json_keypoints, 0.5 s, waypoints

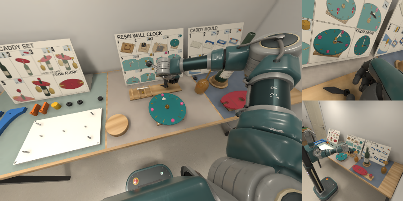R 568 -243 26, 0 -1 -100, 64 -76 1, 10, tips 18 29 107, 18 65 108, 6 43 74, -10 40 66, -21 39 59. Base. Head -14 53. Camera 126 -21 494, 59 -14 -80, -24 -97 0
{"arm": {"points": [568.2, -242.1, 146.0, 558.3, -231.6, 25.9, 577.8, -254.8, 26.1], "thumb": [17.7, 29.0, 106.5], "index": [17.7, 65.3, 107.8], "middle": [6.1, 43.3, 74.0], "ring": [-9.9, 40.0, 66.0], "little": [-21.5, 38.8, 59.4]}, "base": [0.0, 0.0, 0.000], "head": [-0.240, 0.921]}

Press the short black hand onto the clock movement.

{"arm": {"points": [568.6, -241.7, 131.7, 559.0, -231.3, 11.6, 578.3, -254.3, 11.8], "thumb": [17.7, 29.2, 106.5], "index": [17.6, 65.0, 107.8], "middle": [6.1, 43.5, 73.6], "ring": [-9.9, 40.0, 66.1], "little": [-21.3, 38.8, 59.2]}, "head": [-0.238, 0.920]}
